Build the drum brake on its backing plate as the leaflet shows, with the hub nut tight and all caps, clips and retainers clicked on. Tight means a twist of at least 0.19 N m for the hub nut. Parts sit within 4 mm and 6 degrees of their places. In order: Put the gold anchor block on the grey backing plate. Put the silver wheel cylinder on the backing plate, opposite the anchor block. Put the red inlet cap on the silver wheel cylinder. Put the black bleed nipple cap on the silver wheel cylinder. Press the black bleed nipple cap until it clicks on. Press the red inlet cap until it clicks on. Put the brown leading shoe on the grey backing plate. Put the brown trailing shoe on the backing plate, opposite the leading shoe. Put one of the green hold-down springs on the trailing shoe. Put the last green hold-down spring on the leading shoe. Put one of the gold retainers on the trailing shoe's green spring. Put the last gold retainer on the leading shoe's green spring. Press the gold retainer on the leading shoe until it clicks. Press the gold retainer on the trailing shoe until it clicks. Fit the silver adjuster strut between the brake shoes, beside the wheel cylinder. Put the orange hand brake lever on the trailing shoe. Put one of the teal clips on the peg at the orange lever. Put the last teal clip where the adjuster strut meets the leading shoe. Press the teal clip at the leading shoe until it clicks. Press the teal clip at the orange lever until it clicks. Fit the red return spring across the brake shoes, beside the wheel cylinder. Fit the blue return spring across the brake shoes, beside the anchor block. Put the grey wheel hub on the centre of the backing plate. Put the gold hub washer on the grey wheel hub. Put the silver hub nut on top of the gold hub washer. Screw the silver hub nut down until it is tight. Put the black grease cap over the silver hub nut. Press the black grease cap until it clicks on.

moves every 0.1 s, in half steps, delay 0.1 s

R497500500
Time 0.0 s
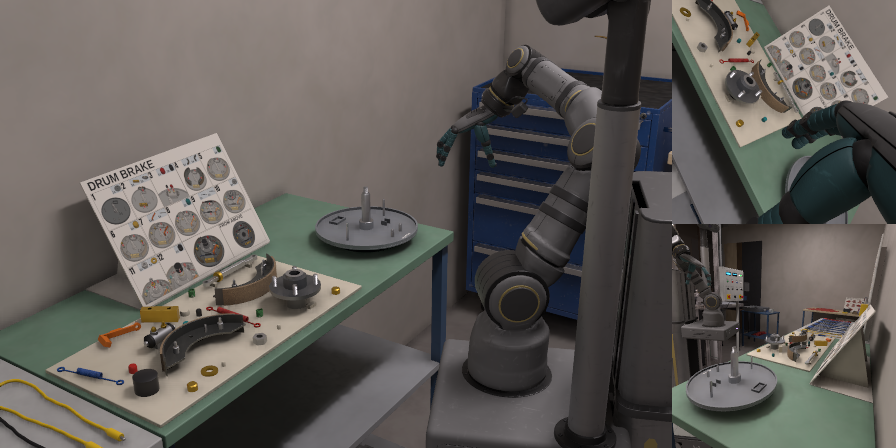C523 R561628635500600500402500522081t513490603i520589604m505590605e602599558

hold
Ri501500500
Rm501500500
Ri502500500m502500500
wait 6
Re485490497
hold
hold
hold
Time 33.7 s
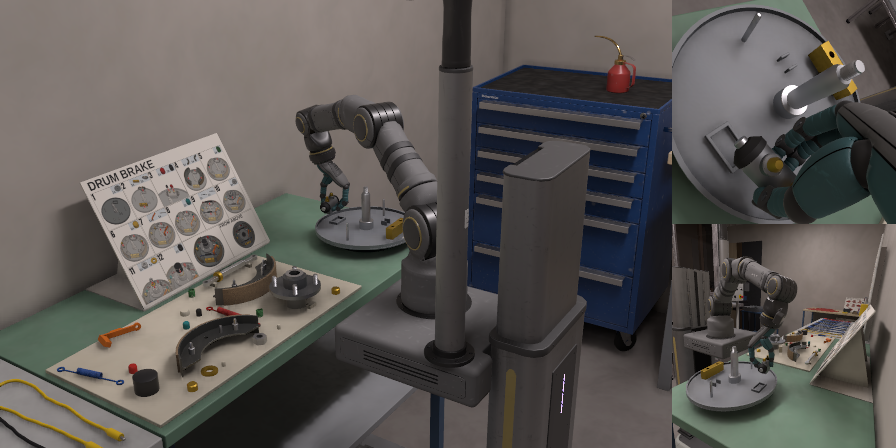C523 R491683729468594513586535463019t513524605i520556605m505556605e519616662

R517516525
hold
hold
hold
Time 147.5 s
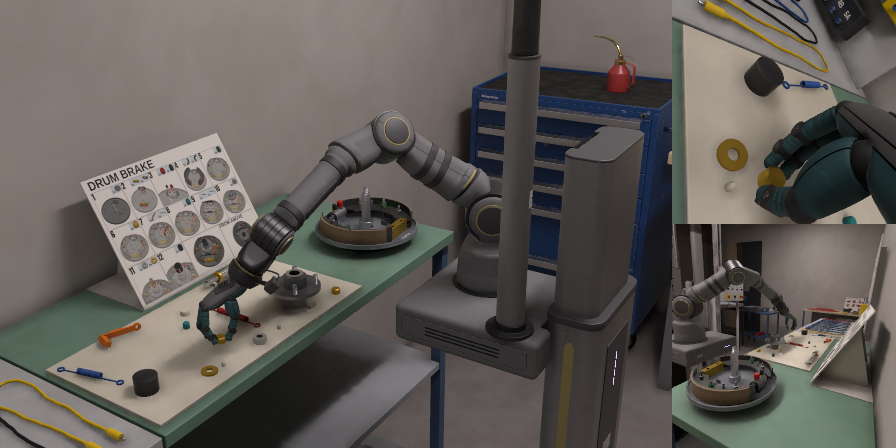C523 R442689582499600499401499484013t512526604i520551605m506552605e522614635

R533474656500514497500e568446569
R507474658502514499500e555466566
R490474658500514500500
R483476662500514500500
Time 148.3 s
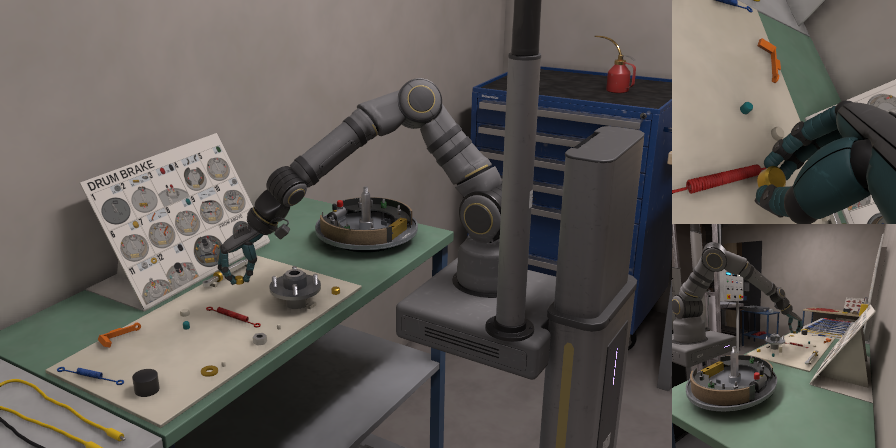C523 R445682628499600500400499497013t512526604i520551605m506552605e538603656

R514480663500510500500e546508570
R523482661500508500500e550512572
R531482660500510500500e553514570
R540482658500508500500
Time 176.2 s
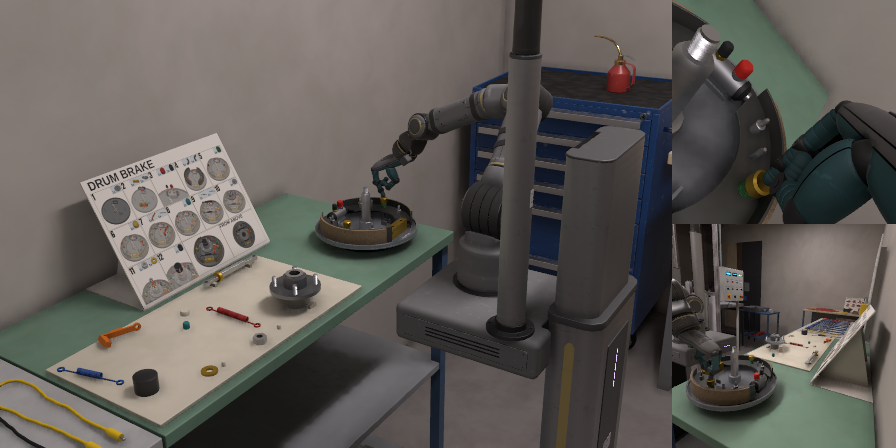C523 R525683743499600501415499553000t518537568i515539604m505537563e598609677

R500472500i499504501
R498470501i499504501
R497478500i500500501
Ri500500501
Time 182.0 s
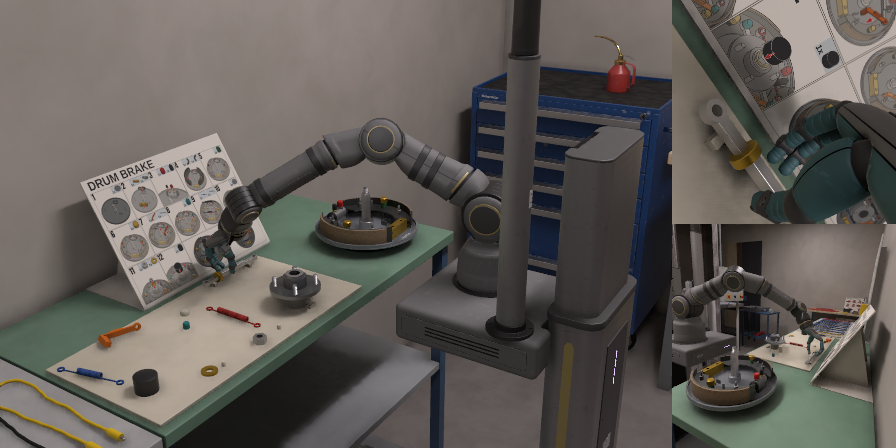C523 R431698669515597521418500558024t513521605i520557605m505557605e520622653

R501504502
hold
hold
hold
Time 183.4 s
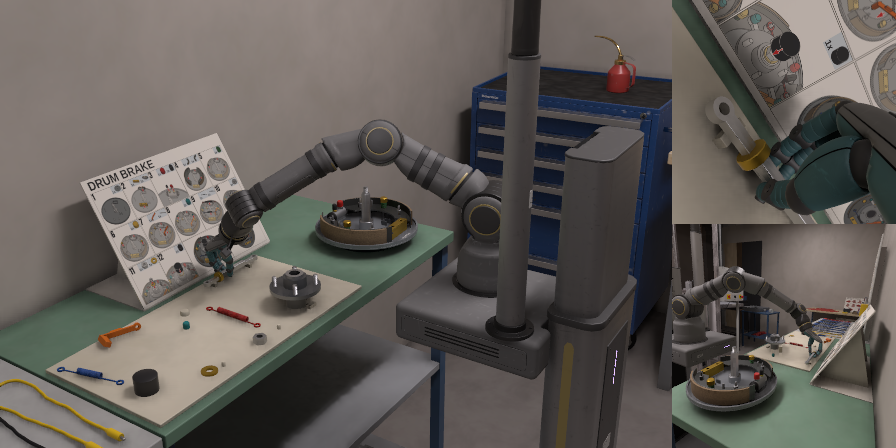C523 R431699669515597521418500557007t513529605i520549606m505548606e519622653

Rt502519492i498491496
Rt502518493i498490497m499492496
hold
hold
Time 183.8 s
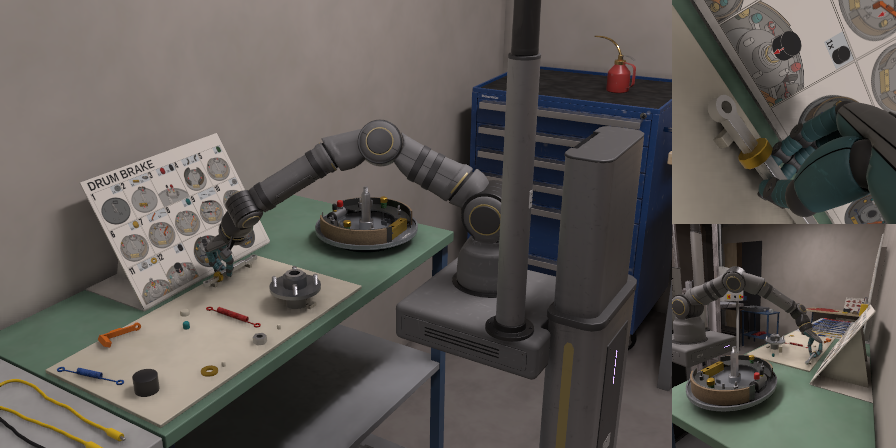C523 R431699669515597521418500557005t513531604i520548605m505549605e519622653

Ri498490496
hold
hold
hold
R508470504e510486510
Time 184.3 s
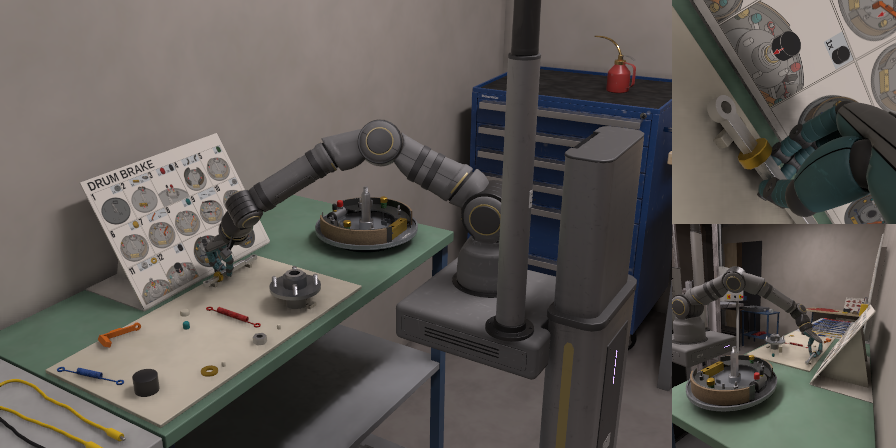C523 R431699669515597521418500558005t513531604i520548606m505549605e519622653

R517444512
R544428534
R574426557502500499500
R598436576
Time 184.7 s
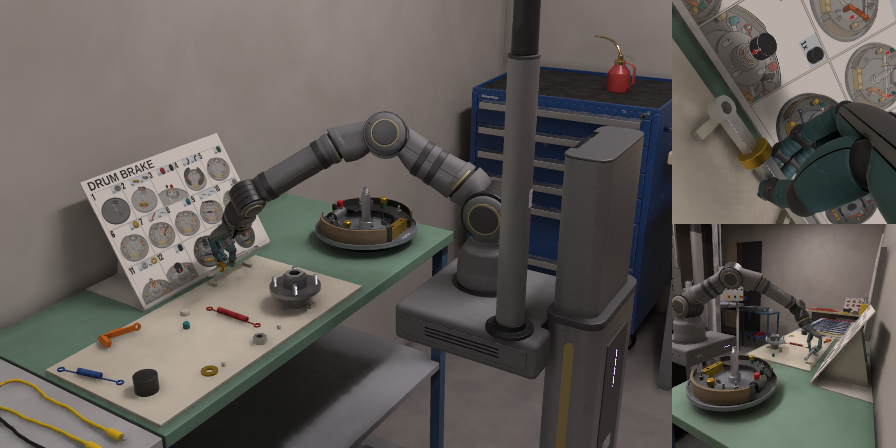C523 R434692671515597521418500557005t513531604i520548606m505549605e522619655

R613444585503498498500
R619450590
R617454594503498498500
R606456605
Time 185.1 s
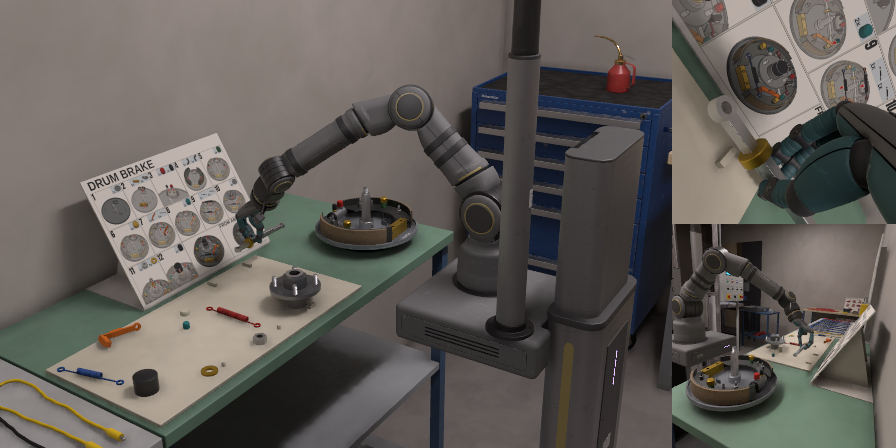C523 R450684683515596523417499556005t513531604i520548606m505549605e535606658

R591456616502498496500
R579456626502498496500e563478520
R574458630e557486525
R582458624503498498500
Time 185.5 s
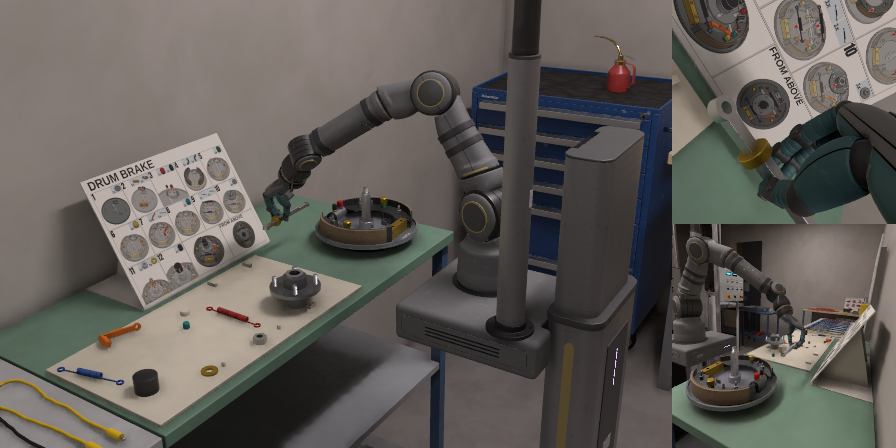C523 R464678700516596524417500556005t513531604i520548606m505549605e548599659

R596460613
R613462592503498498500
R629464573503498498500
R637466554
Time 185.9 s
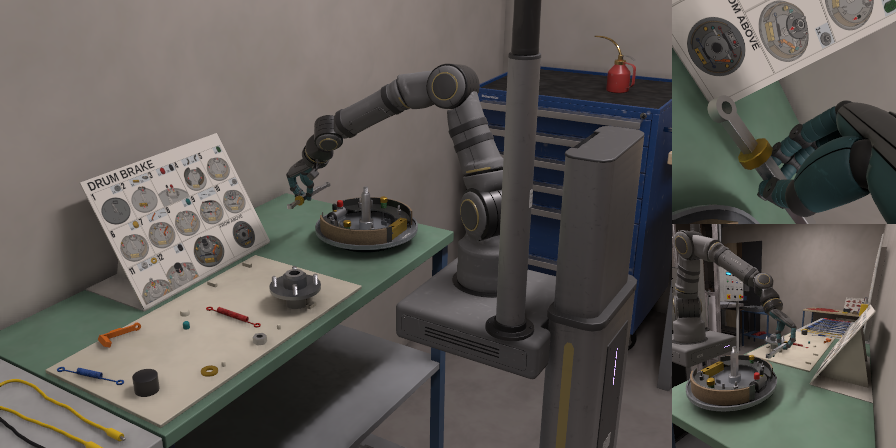C523 R479672717517595525416500555005t513531604i520548606m505549605e557596661

R640472542503500498500
R623506529503500498500
R599542520
R563572510
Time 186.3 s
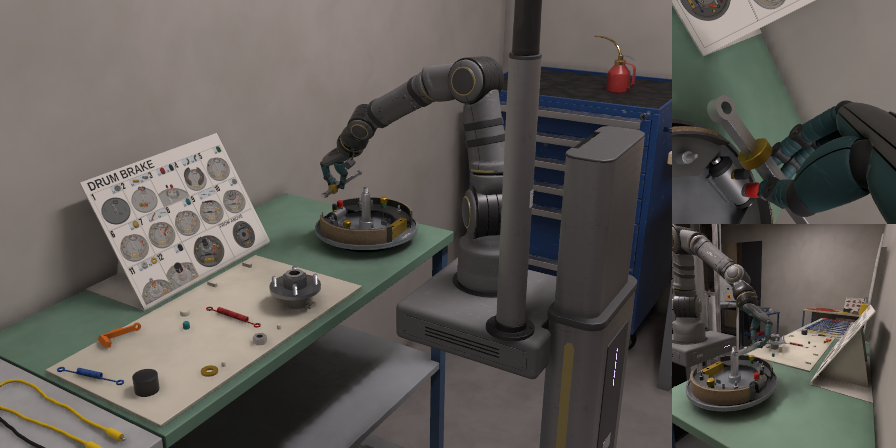C523 R499669723517595527416500554005t513531604i520548606m505549605e567591653

R534580504
R513562500
hold
hold
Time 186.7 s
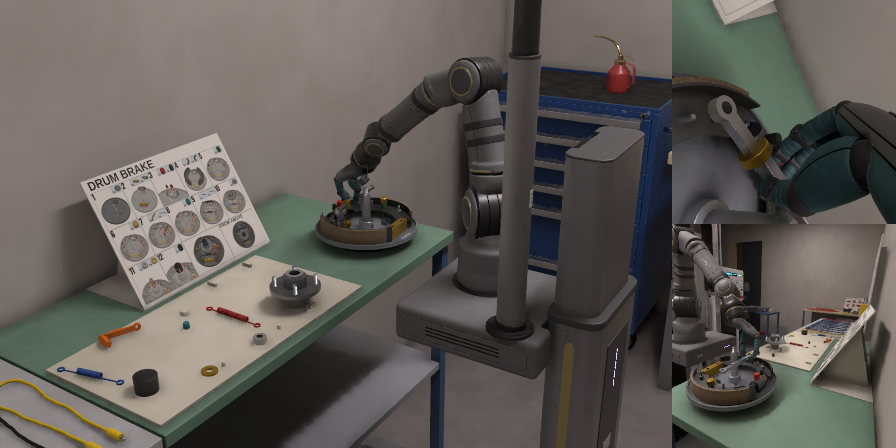C523 R504680724518595527416500554005t513531604i520548606m505549605e566591654

hold
hold
R500500500
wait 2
R500506500497500502500
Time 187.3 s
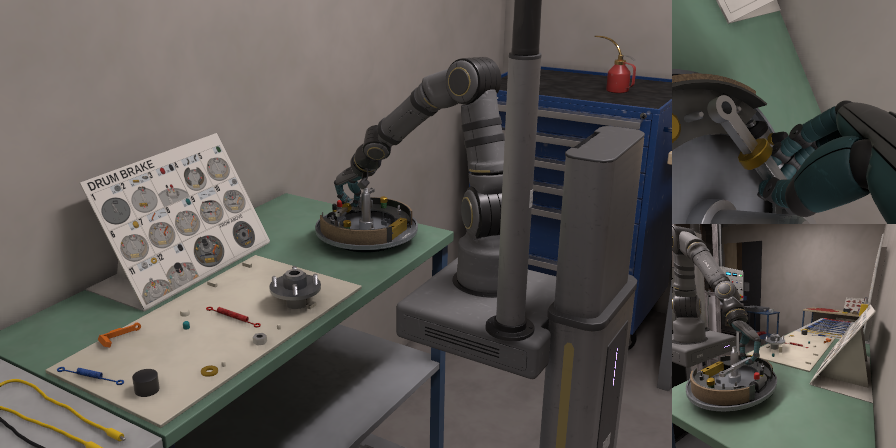C523 R504681724518595527416500554005t513531604i520548606m505549605e566592655

R500512503495500504500
R500516503494500505500
R500518503494502505500
R498518501
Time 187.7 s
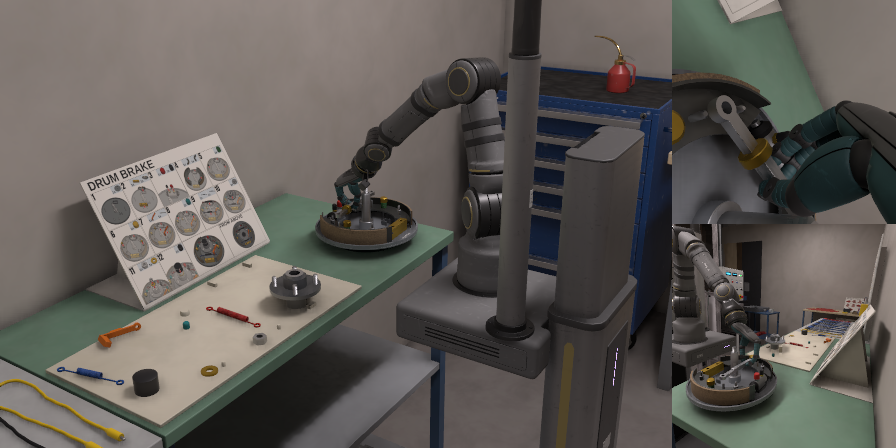C523 R504683724516595525416500554005t513531604i520548606m505549605e566592656

R500518500497500502500
R500516500
R501514502
R500510500
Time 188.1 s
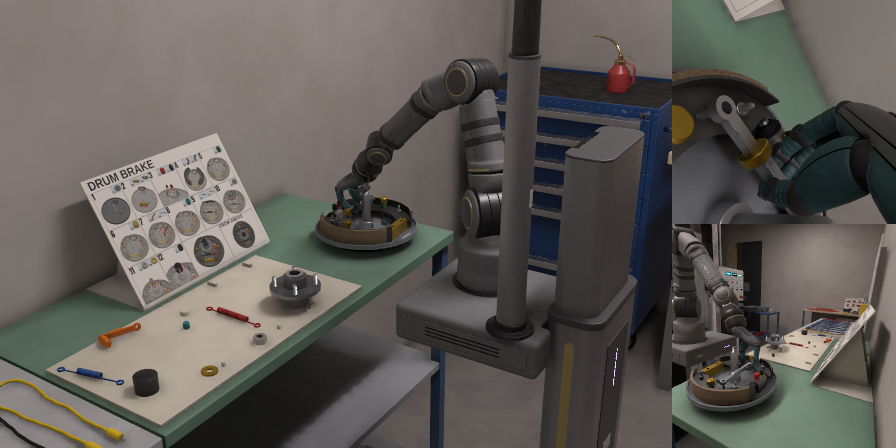C523 R504686724515596523416500554005t513531604i520548606m505549605e565593657

hold
hold
hold
hold
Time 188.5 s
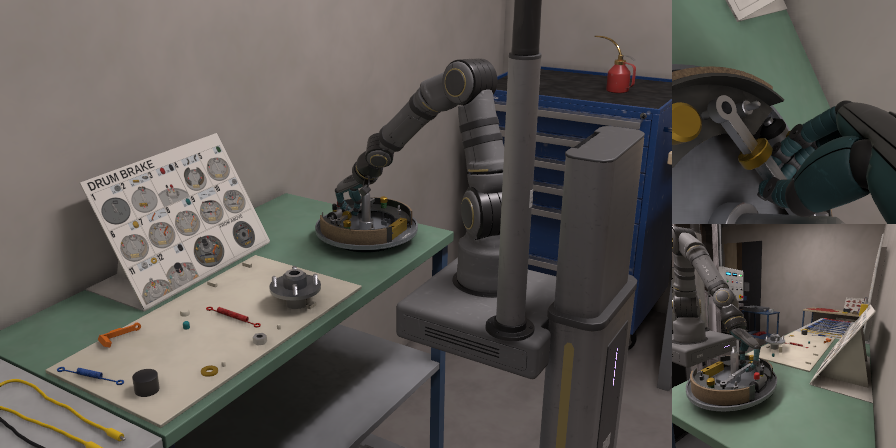C523 R504687724515596523416500554005t513531604i520548606m505549605e564593658

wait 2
R500508500
R500516500
R500522500
R498520501
Ri498489495
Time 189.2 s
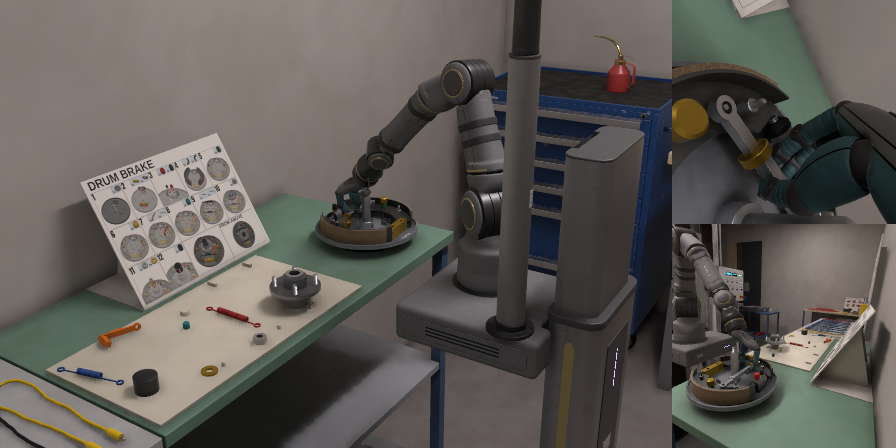C523 R504689724515596523416500554005t513531604i520548606m505549605e563593658

R498506501
hold
hold
R500500500
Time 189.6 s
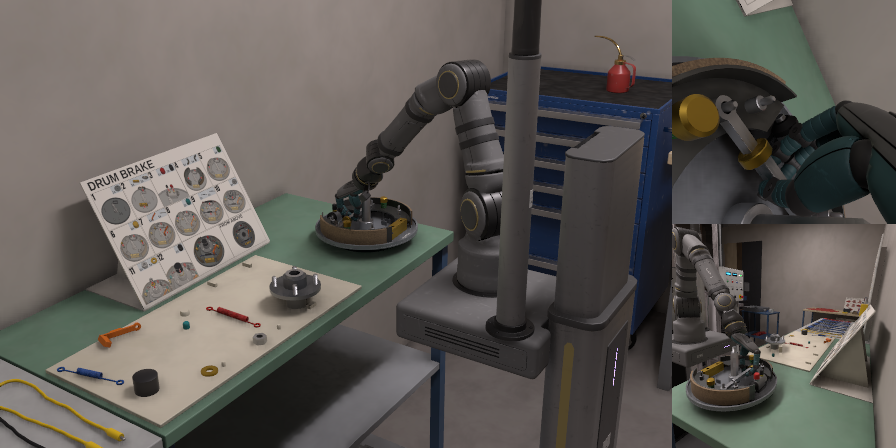C523 R504691724515596523416500554005t513531604i521548605m505549605e561594658

hold
hold
Rt502513495i498492497m500494497
Rt501505499i499497499m500498499
Rt500499500i500501500m500501500
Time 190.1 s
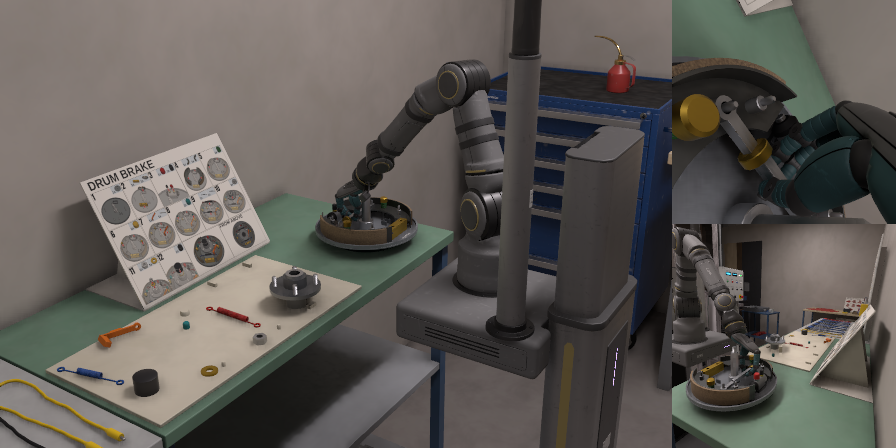C523 R504691724515596523416500554005t513531604i521548605m505549605e561594658

Rt500499500i500501500
Rt500499500i500502500m500502500
Rt500498500i500502500m500503500
Rt500495500i500506500m500506500
Rt500495500m500504500
